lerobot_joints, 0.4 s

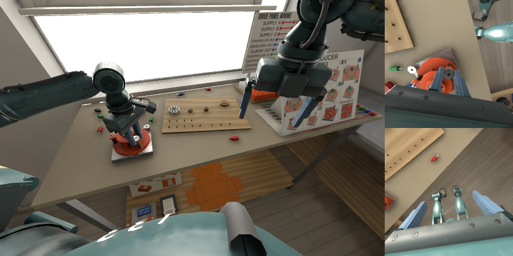R joints 115 30 -91 102 -66 96 -107, 408 -86 219, 0 0 -100, 0 -100 0, 110. L joints 79 70 -73 124 90 -97 138, 368 288 81, 1 0 -100, -100 8 -1, 24. Torso joints 393. Base. Camera 109 22 426, 71 19 -68, 26 -97 0
{"right_j1.pos": 115.1, "right_j2.pos": 29.6, "right_j3.pos": -91.3, "right_j4.pos": 101.5, "right_j5.pos": -66.3, "right_j6.pos": 96.4, "right_j7.pos": -107.0, "right_grip.pos": 100, "left_j1.pos": 78.7, "left_j2.pos": 70.4, "left_j3.pos": -72.9, "left_j4.pos": 123.9, "left_j5.pos": 90.2, "left_j6.pos": -97.0, "left_j7.pos": 138.2, "left_grip.pos": 22, "t1.pos": 393.0, "forward.pos": 0.0, "left.pos": 0.0, "turn_left.pos": 0.0}

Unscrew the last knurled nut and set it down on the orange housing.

{"right_j1.pos": 115.0, "right_j2.pos": 29.6, "right_j3.pos": -91.3, "right_j4.pos": 101.5, "right_j5.pos": -66.4, "right_j6.pos": 96.4, "right_j7.pos": -107.0, "right_grip.pos": 100, "left_j1.pos": 77.9, "left_j2.pos": 70.1, "left_j3.pos": -72.0, "left_j4.pos": 123.9, "left_j5.pos": 89.9, "left_j6.pos": -97.6, "left_j7.pos": 162.6, "left_grip.pos": 36, "t1.pos": 393.0, "forward.pos": 0.0, "left.pos": -0.1, "turn_left.pos": 0.0}
